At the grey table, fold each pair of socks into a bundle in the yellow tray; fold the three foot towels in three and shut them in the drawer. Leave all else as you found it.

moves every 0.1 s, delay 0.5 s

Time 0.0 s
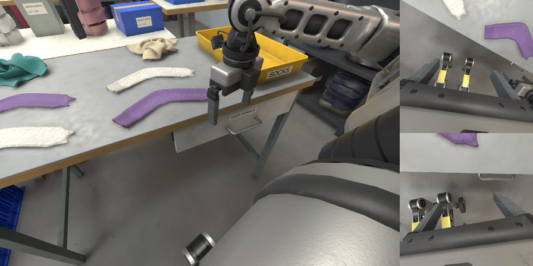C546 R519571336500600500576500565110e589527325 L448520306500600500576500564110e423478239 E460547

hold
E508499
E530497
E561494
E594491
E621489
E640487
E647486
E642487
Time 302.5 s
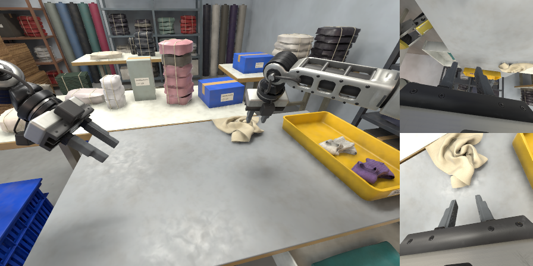C534 R548575381500590543600500499040e596529306 L451562324572569494508500600038e382528264 E489534

hold
hold
hold
R497509501499500500500
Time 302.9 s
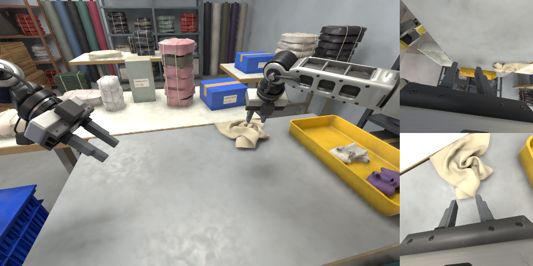C534 R548575381500590543600500499040e596529304 L451562324572569494508500600038e383528261 E489534

R493518503498501500500
R489526504497502500500
R487531505496502500500
R488534506495501500500
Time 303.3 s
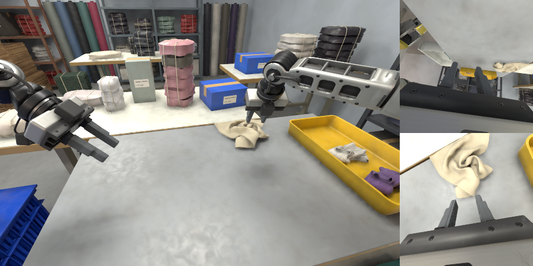C534 R548575381500590543600500499040e596529304 L451562324572569494508500600038e383528262 E489534

R489534506496501500500
R493534507497501500500
R497533509
R499527508
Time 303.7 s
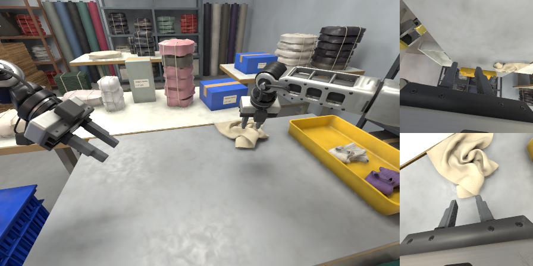C534 R543586382501592539600500497040e591532307 L451562324572569494508500600038e383528261 E489534

R499519505
R499510503
hold
hold
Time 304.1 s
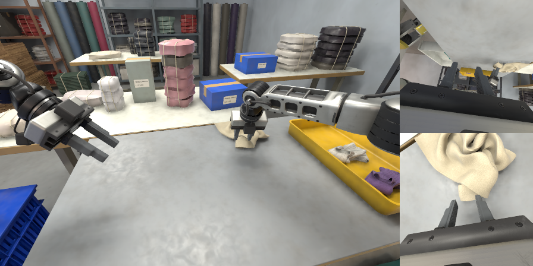C534 R540601386502594534600500496040e583539311 L451562324572569494508500600038e383528261 E489534

hold
hold
hold
R501500500
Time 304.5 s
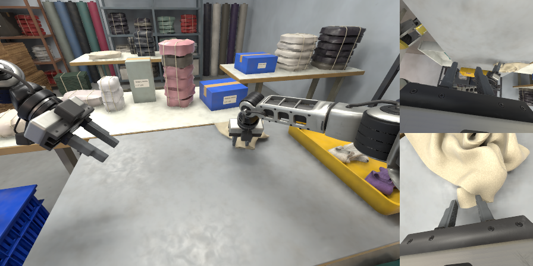C534 R540606387502594534600500496040e581541312 L451562324572569494508500600038e383528261 E489534

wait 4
R500502501
R500503501
R500503501
R500503501500500500490
R500503501500500500490
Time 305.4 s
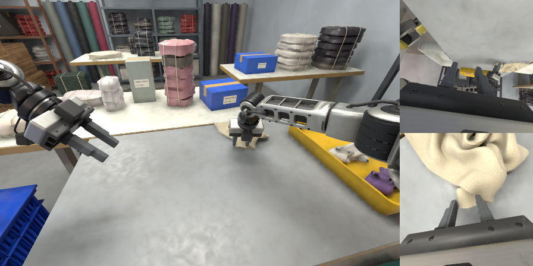C534 R540606387502594534600500496040e582541311 L451562324572569494508500600038e383528261 E489534

R500503501500500500490
R500503501
R500503500500500500503
R500503500
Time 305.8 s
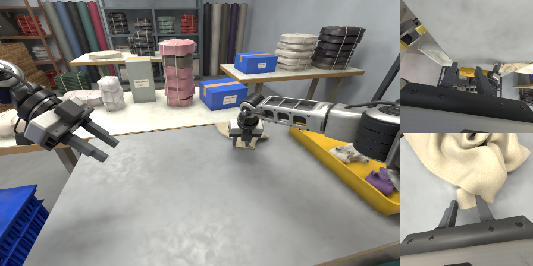C534 R540607388502594534600500496040e581542312 L451562324572569494508500600038e383528262 E489534

R501504500499500500490
R500503500499500500490
R500503500500500501503
R500504500
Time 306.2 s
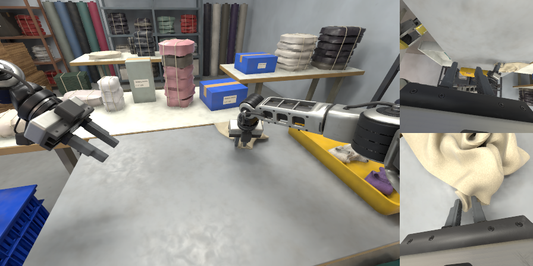C534 R540607388502594535600500496025e581542312 L451562324572569494508500600038e383528262 E489534

R501504500499500500491
R501503500499500500491
R500503499
R500504500
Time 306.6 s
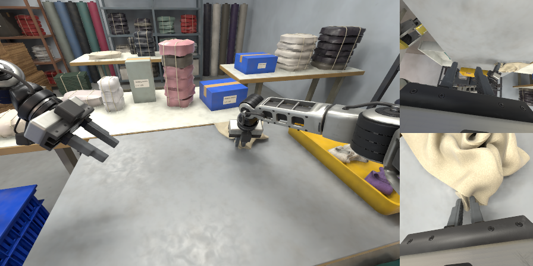C534 R540608388501594535600500496019e581542312 L451562324572569494508500600038e383528262 E489534

R500504500499500500496
R500504500499500500504
hold
hold
R500504499500500500490
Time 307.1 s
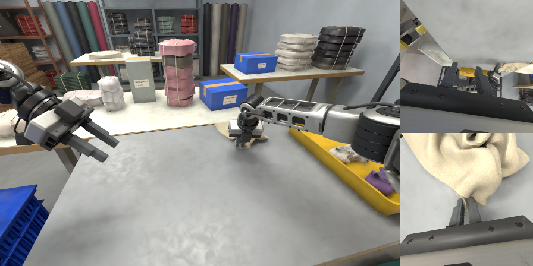C534 R540608388501594535600500496011e581542312 L451562324572569494508500600038e383528262 E489534

hold
hold
hold
hold
hold
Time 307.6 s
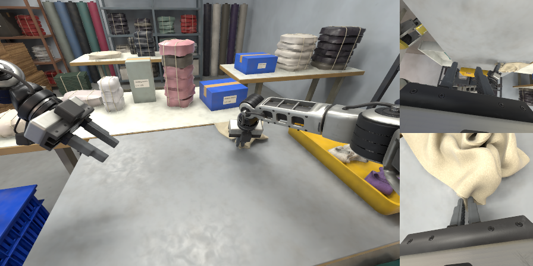C534 R540608389501594534600500496008e580542312 L451562324572569494508500600038e383528262 E489534

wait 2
R499492497500499500500
R498479495501498500500
R497465493502498500500
R496456491502497500500
R495453489503496500500
R494454488504496500500
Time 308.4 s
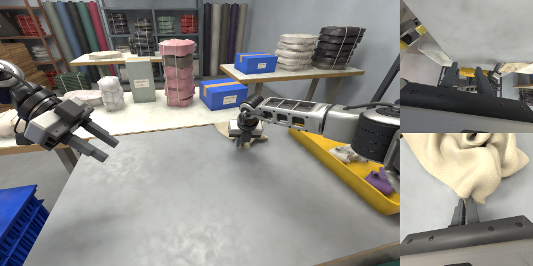C534 R540607388501594535600500496006e581542312 L451562324572569494508500600038e383528262 E489534

R492455486504495500500
R491456485504495501500
R490457484505495501500
R490457483505495501500
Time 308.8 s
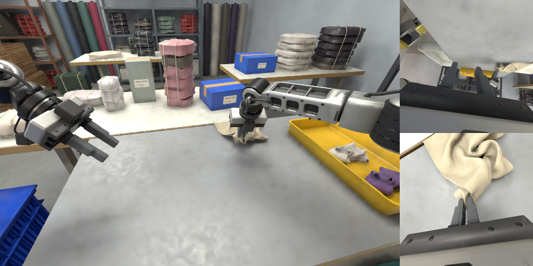C534 R538589384500592539600500501006e587534309 L451562324572569494508500600038e383528261 E489534

R489457481505495500500
R488459480504495500500
R487459480504495501500
R487459480504495501500
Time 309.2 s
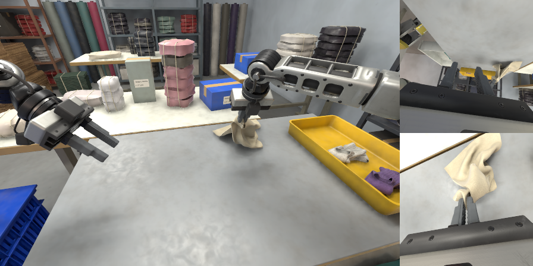C534 R534569377496589545600500508006e592527306 L451562324572569494508500600038e383528261 E489534

R487459480505495501500
R486460479505494501500e499481495
R485461478504494501500
R484461477504495501500
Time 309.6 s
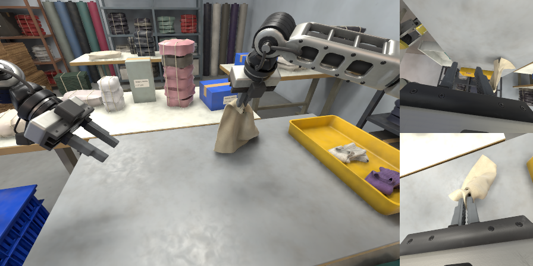C534 R530553370492586550599500514006e593522304 L451562324572569494508500600038e383528261 E489534

R484462476504495501500
R484462475504494501500
R483463475503494501500
R483463475503494501500
